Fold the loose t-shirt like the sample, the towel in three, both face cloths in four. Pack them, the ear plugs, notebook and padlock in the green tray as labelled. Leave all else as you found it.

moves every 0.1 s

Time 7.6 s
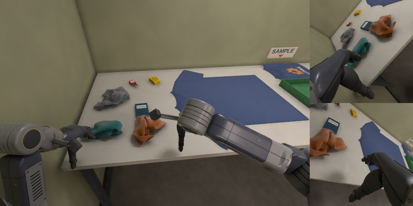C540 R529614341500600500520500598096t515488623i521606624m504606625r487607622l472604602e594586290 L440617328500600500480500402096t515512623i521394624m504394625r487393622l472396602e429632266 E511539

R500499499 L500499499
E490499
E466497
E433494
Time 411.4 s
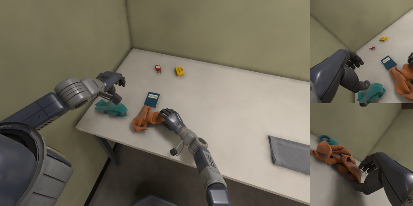C552 R514676359456567560460426554040t515519624i521574626m504575625r488575621l472577610e552631246 L467616357510595529469531410049t514485624i521421626m504421625r487421622l473418609e389588274 E518552

R497499504
R498500503
R498499503
R497499503
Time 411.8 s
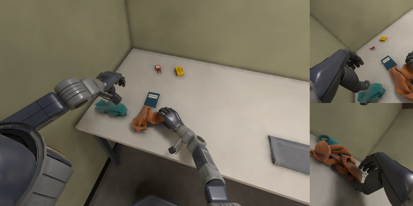C552 R512676361456567560460426554040t515519624i521574626m504575625r488575621l472577610e551630248 L467616357510595529469531410049t514485624i521421626m504421625r487421622l473418609e389588274 E518552

R497499504
R498500504
R498499504
R498499503
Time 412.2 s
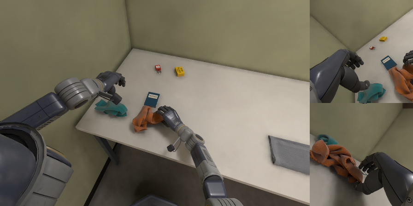C552 R511676363456567560460426554040t515519624i521574626m504575625r488575621l472577610e551629251 L467617357510595529469531410049t514485624i521421626m504421625r487421622l473418609e389588274 E518552

R498500501
R499499500
hold
hold
R502499499t500502500i500497500m500498500r500498500
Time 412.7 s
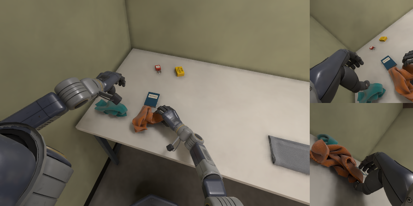C552 R511676364456567560460426554040t515519624i521574626m504574625r488575621l472577610e550629252 L467616357510595529469531410049t514485624i521421626m504421625r487421622l473418609e389588274 E518552

Rt500504500m500499500r500493500l500493500
R502499499t501513497i500493498m500497499
R502500498t500505500i500494500m500495500l500497500
Rt500502500r500497500l500497500
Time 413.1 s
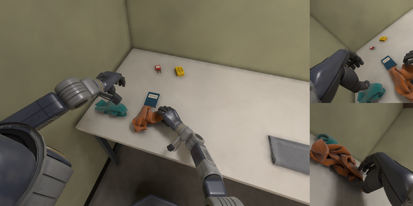C552 R511676363456567560460426554026t516527624i521567625m504570625r488568621l472571610e550629252 L467617357510595529469531410049t514485624i521421626m504421625r487421622l473418609e389588274 E518552

R502499499t499500502i500498501m500496501r500496500l500495500
R502499499i500496500m500495500r500496500
R502499499500499501500t500504500i500494500m500495500r500495500l500494499
Rt500506500m500495500r500496500
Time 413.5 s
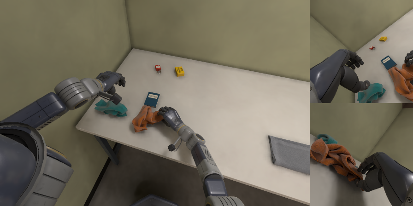C552 R512676364456567560460426554019t515529625i521562626m504564625r488563621l472564609e551629252 L467616357510595529469531410049t514485624i521421626m504421625r487421622l473418609e389588274 E518552

R501499498t500506500i500494500m500495500r500495500l500494500
R501500498t500505500m500495500r500495500
R502500498t500506500i500494500m500495500r500495500l500495500
Rt500506500i500493500m500495500r500495500l501494500
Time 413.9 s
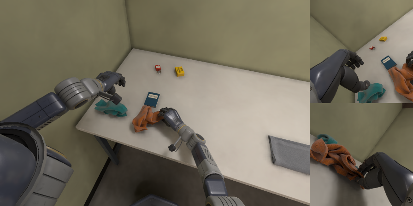C552 R512676363455567559460426554008t515535625i521557626m504558625r488557622l472558609e551629252 L467616357510595529469531410049t514485624i521421626m504421625r487421622l473418609e389588274 E518552

R502499499t500506500i500493500m500495500r500495500l501494500
Rt500508499i500491498m500495500r500495500l500495500
Rt500510499i499491498m500495500r500495500l500495500
Rt500506499i499494499m500494500r500495500l500495500
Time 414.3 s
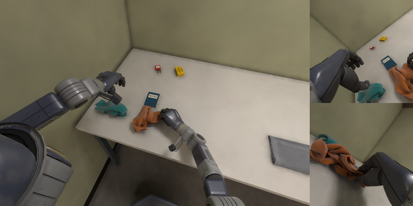C552 R513676363455567559460426554002t514537626i522555627m504553626r488551622l472552610e551629252 L467617357510595529469531410049t514485624i521421626m504421625r487421622l473418609e389588274 E518552

Rt500504498m500494499r500495500
Rt501513496i499490497m500496498r500497500
Rt503525491i498485494m501495496
Rt504535486i498480492m501493495
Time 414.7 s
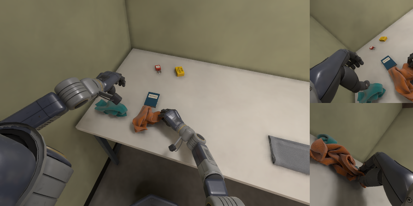C552 R513676363455567559460426554000t514538626i520554627m504552626r488547622l472549609e551629252 L467616357510595529469531410049t514485624i521421626m504421625r487421622l473418609e389588274 E518552

Rt505536484i498479491
hold
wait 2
R500493498500501499500
R500486497498501498500
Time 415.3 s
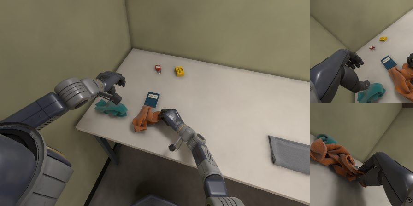C552 R513675363456567560460426554000t514538626i522554627m504552626r488547622l472549609e551629251 L467617357510595529469531410049t514485624i521421626m504421625r487421622l473418609e389588274 E518552

R500479495496501497500
R501473495496502497500
R501470495496502497500
R502470494495502497500
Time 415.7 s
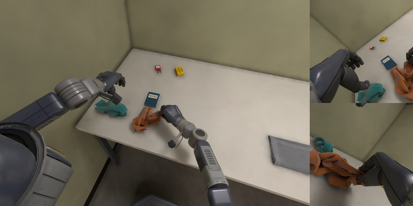C552 R513665362461573556458432560000t514538626i522554627m504552626r488547622l472549609e554631244 L467616357510595529469531410049t514485624i521421626m504421625r487421622l473418609e389588274 E518552

R502471494495502497500
R502472494495502497500
R503473492495503497500
R503473491496505497500
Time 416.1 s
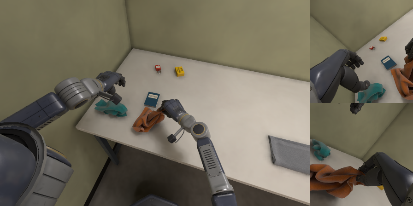C552 R514653359467579552457438566000t514538626i522553627m504552626r488547622l472549609e555632240 L467617357510595529469531410049t514485624i521421626m504421625r487421622l473418609e389588274 E518552

R504473491496505498500
R507474491496505499500
R508475490496506499500
R509475489496506498500
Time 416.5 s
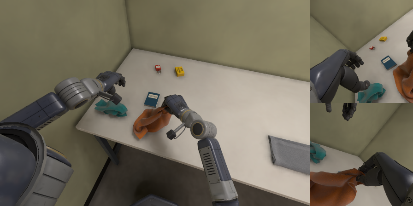C552 R516641355473582550462443573000t514538626i522553627m504552626r488547622l472549609e555633238 L467617357510595529469531410049t514485624i521421626m504421625r487421622l473418609e389588274 E518552

R510475488496505498500
R510475487496505498500
R510475487496505498500
R511475487496505498500
